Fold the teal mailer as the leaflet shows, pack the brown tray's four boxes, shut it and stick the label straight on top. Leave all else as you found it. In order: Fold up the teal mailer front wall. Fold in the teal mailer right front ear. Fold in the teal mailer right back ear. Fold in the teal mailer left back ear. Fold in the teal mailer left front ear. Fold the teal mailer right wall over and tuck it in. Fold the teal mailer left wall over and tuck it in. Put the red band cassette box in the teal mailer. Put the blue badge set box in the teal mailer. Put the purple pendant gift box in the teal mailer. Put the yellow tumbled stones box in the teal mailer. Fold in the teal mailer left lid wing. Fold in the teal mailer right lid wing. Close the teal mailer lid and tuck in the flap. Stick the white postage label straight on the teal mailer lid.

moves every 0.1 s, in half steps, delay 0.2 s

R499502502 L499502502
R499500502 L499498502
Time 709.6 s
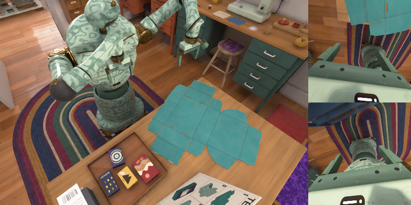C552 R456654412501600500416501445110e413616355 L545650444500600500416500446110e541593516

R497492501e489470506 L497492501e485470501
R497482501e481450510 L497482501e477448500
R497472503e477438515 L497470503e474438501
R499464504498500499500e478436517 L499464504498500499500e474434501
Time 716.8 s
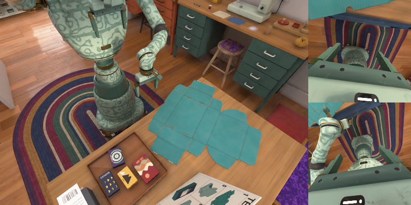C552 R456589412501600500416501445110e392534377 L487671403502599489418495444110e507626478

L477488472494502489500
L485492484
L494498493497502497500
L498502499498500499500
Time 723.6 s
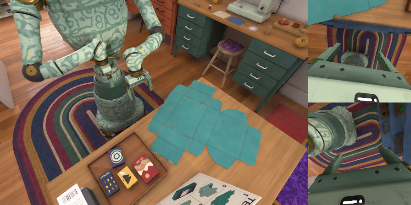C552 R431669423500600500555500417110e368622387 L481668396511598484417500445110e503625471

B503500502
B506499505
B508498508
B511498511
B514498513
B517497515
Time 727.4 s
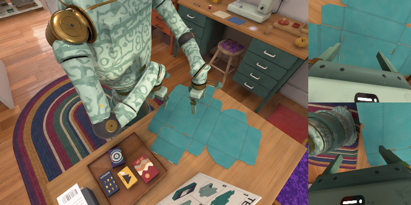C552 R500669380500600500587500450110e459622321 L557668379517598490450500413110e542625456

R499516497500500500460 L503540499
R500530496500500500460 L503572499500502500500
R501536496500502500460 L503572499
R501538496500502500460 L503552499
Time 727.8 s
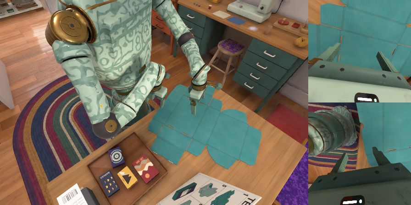C552 R499671380500600500587500450070e458623321 L557673379516598491450500414110e541626456

R500540496501500498462 L503536499
R500542496501500498500 L500526500
R501540498 L500514500
R503534499
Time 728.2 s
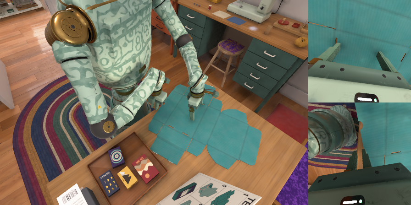C552 R500679379500600500586500450000e454625323 L557683378516598491449500414110e539628455

R500528500
R500522500
R500514500
hold
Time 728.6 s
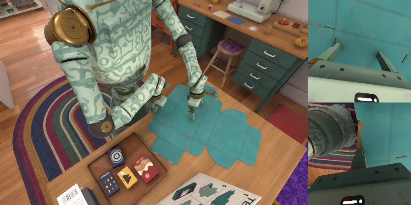C552 R500685379500600500586500450000e453627324 L557683378517598490449500414110e539628455

hold
R505510498 L500518500
R508508495 L500524500
R512506492 L497524501
R516504491
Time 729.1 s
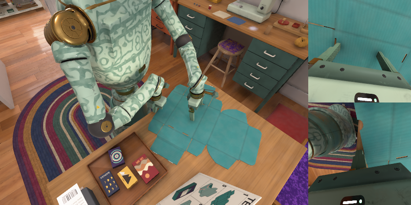C552 R500685379500600500586500449000e453627324 L557683378517598490449500414110e539628455

R514498490
R510492495
R511482494
R514474492
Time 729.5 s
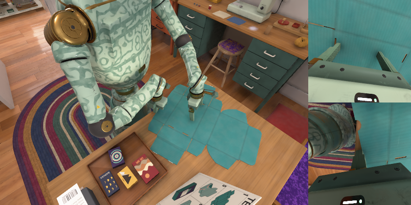C552 R501685378499600501586501450000e454626323 L557683378517598490449500414110e539628455

R519470490
R521468489
R527466487503500493500 L497526503
R532464482511500489500
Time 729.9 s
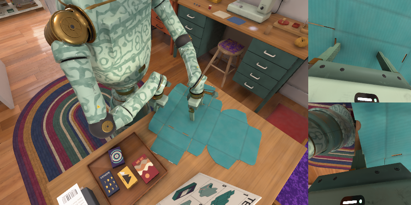C552 R502680377498600501586502449000e456624322 L558683378517598490450500414110e539628455

R547458473518502486500
R563456464522502481500
R575468456525502480500e475484475
R577488455527500480500
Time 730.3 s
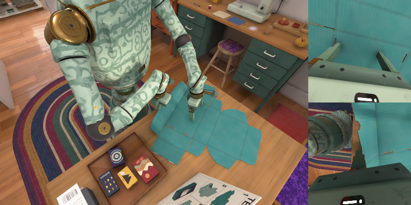C552 R507671374504599511586502449000e454620316 L558683378518598490450500414110e539628455

R574508453527500480500 L497522503
R566522457524502481500 L499520502
R541520471513502488500
R516510485
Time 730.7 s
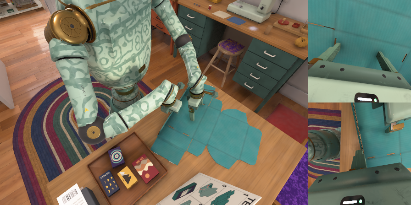C552 R522669366516594531587502450000e449620315 L558683378517598490450500414110e539628455

hold
R504502495
R504500495
R510486491
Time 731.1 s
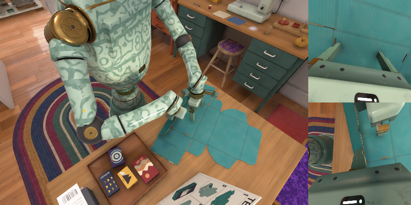C552 R525670364520592535586501450000e449620315 L558683378517598490450500414110e539628455

R512468485
R492454476
R464452471499504502500
R440464473496512505500
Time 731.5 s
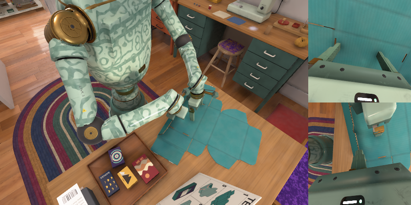C552 R526666362520592534586500449000e449617312 L558683378517598490450500414110e539628455

R428484477492520510500
R423500483491528514500
R422510485490530515500
R425516489490530515500
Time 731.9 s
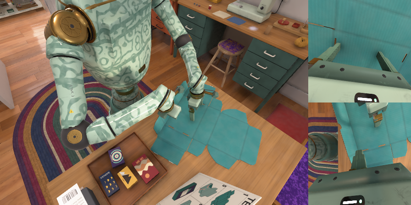C552 R514659356520594528580501440000e438611305 L558683378517598490450500414110e539628455

R436520488491526514500
R456536492493520508500
R477556493496512505500
R491580495
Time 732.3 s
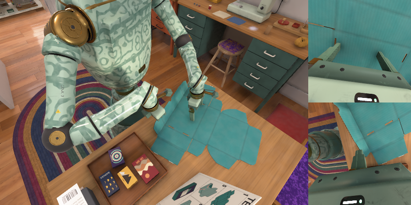C552 R499662353516597517566502425000e430609304 L558683378517598490450500414110e539628455

R499592497499502502500
R503564499
R503528499
hold
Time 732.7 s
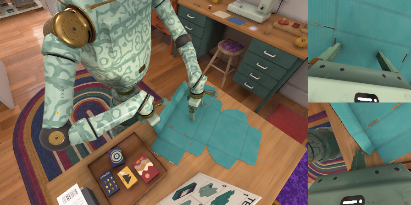C552 R497678353515598515563503422000e428615308 L558683378517598490450500414110e539628455

hold
hold
R510508480503516503500
R521508463506530507500
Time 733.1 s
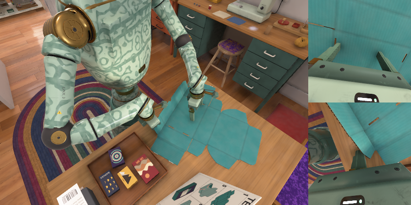C552 R497678353515598515563502422000e427615308 L558683378517598490450500414110e539628455

R537504454506538507500
R552500460506538507500
R561496474507538509500e545510504
R564492490507536509500
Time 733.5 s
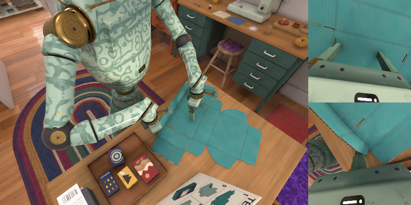C552 R503677346516598515542507410000e430614307 L558683378517598490450500414110e539628455

R559490503507536509500
R552492509507536509500
R546496520507536509500
R542498529505536508500
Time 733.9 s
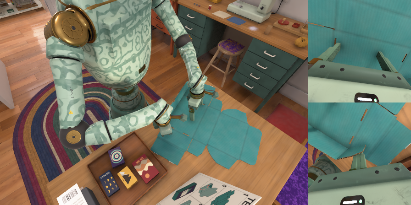C552 R515675346513598517516514402000e441617310 L558683378517598490450500414110e539628455

R534500539505536508500
R528500545505536508500
R519502546507538509500
R510506547507538509500
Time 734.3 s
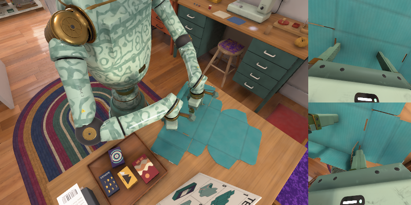C552 R522674354511598517489518402000e451620315 L558683378517598490450500414110e539628455

R501512548506536507500
R492516548504534506500
R485520546504532506500
R481520540504526506500
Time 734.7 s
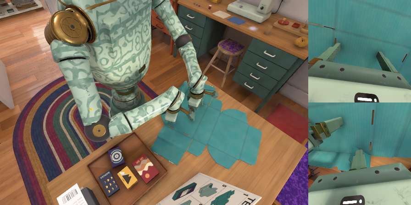C552 R522676364510598518462520410000e454623319 L558683378517598490450500414110e539628455

R486516525503514503500
hold
R500504500500500500500
hold
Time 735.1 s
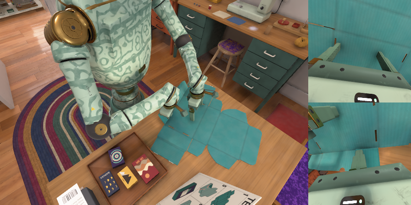C552 R520678369511598518451521415000e453625321 L558683378517598490450500414110e539628455

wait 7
R503506499
hold
hold
hold
R510462491498500499500
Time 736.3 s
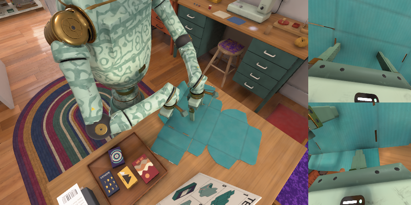C552 R520679369510598518451521415000e453625321 L558683378517598490450500414110e539628455

R517422479496500499500
R519412456484502496500
R517430434475502497500e524454466
R524468415480502501500
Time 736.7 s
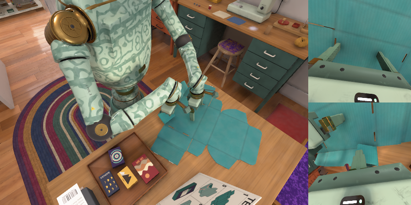C552 R522666365512598513451517415000e456619317 L558683378517598490450500414110e539628455

R535504404489500506500
R539526399495500509500
R540530402495500507500
R537532403497500507500
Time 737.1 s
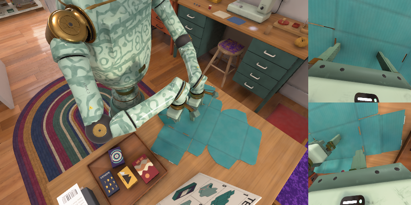C552 R529663346509600503450507413000e458614313 L558683378517598490450500414110e539628455

R537532403497500507500
R540534402497500507500
R538536405495500507500
R532550427496500505500
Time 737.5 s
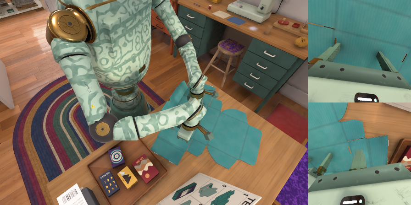C552 R536670326503600502450503413000e463612314 L558683378517598490450500414110e539628455

R523564451
R513562477
R507550494498502499500
R504538500
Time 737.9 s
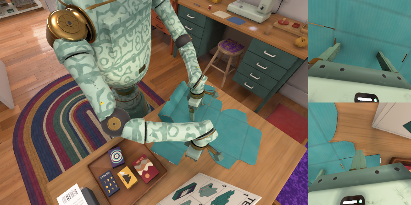C552 R541681315500600501450501413000e470613319 L558683378517598490450500414110e539628455

R503528499
R503518499
hold
hold
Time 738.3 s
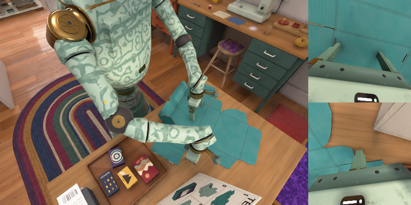C552 R541685315500600500450500414000e472614321 L558683378517598490450500414110e539628455

R503510503
R505508508
R508508514
R509504516
R508500514
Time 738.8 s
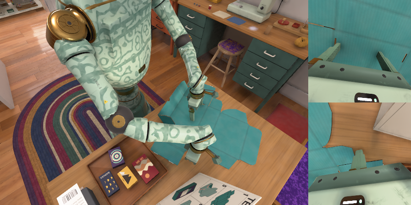C552 R541685315500600499450499414000e472614322 L558683378517598490450500414110e539628455

R504492506
R506482507
R507478509
R508474512
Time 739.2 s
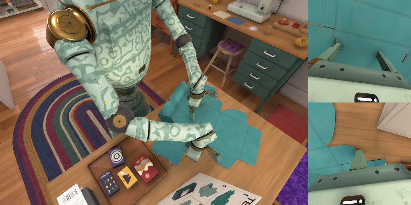C552 R542684317500600499449499414000e472614321 L558683378517598490450500414110e539628455

R511470517
R513470522
R517470528
R527466542505498498500
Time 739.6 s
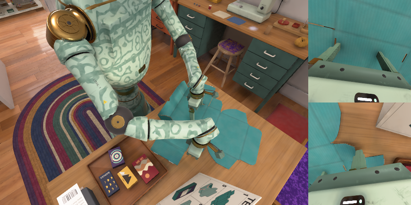C552 R543677318500600499449499414000e472612320 L558683378517598490450500414110e539628455

R535466559508498497500
R542478570511498494500
R545498573514500490500
R545516568514500490500
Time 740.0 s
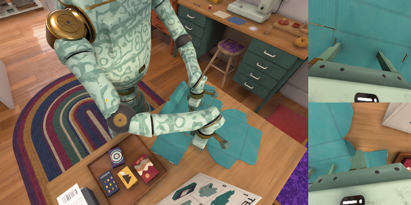C552 R548668327501600502450502414000e476610322 L558683378517598490450500414110e539628455

R540528563514500490500
R533546553514500490500
R528556545514500492500
R519556529511500494500
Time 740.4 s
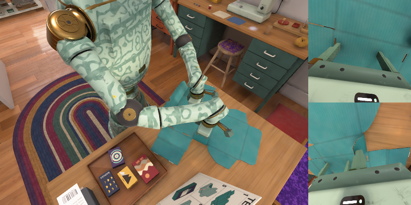C552 R556672341507599512450514414000e481613329 L558683378517598490450500414110e539628455

R513548516508500495500
R504532506
R504514501501500498500
hold
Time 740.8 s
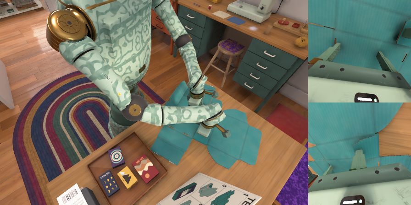C552 R559682347511598519451522416000e483616335 L558683378517598490450500414110e539628455

hold
hold
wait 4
R507488509 L510492519501502503460
R509468516 L522464536502502505460
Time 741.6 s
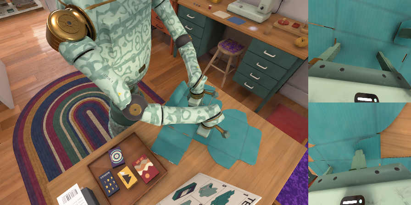C552 R559682347511598519451522416000e483616335 L558683378517598490450500414110e539628455

R499440515498500499500 L544452553505500508460
R480430512494500500500 L556460566510498514460
R462452522482502497500 L565470572513498518460
R447484538472502496500 L572474570513500518463
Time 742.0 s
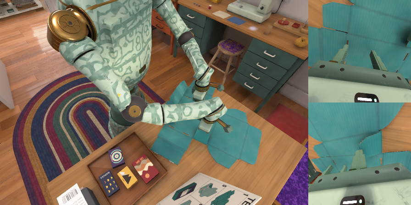C552 R559671350512598517451521415000e481615331 L565675389511599494450500414037e544625463

R441502548465502495500 L582484561510500514500
R444506547465502495500 L591494548505500508500
R463506529477502498500 L598504535
L595508526
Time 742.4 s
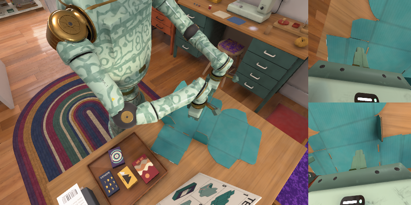C552 R548669358517598494450503413000e474618328 L581671402500600500449500414000e551619467

L561508515
hold
hold
hold
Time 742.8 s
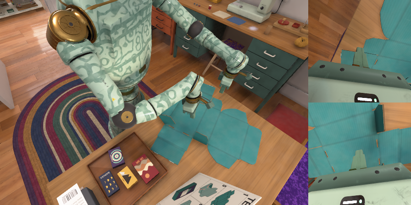C552 R546669359517598490450500413000e474619329 L594672405500600500449500414000e554616466

hold
hold
L503504499
hold
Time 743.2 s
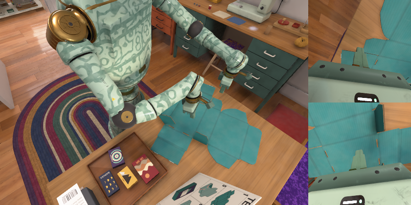C552 R546669359517598490450500413000e474619329 L594672405500600500450500414000e554616466

hold
hold
R499502502500500500540 L498532499
R499508502500500500540 L496560499
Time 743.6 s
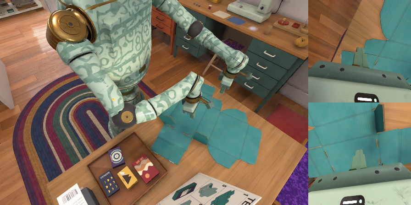C552 R546669359517598490450500413000e474619329 L595672405500600500450500414000e554616465

R502540501500500500540 L497560497
R504570501500500500540 L497542497500500500500
R501570503500500500540 L498530499
R501552503500500500529 L498524499
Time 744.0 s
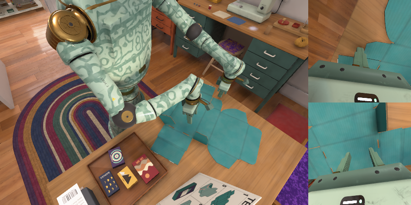C552 R547676360516598490450500414081e474621331 L594682405500600500450500414000e551618462

R502534501 L500516500
R500526500
R500516500
hold
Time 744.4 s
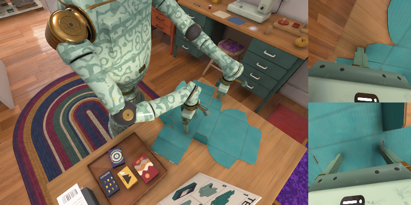C552 R546684360516598490450500413110e473623334 L594684405500600500450500414000e551618461

hold
R502516501 L498510495
R502520501 L495508492
R503522499 L490506486
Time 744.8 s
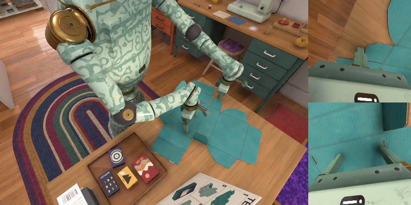C552 R546684360516598489450499414110e474623334 L594684405500600500450500414000e551618461

L491504484
L496498488
L497490490
L497482490
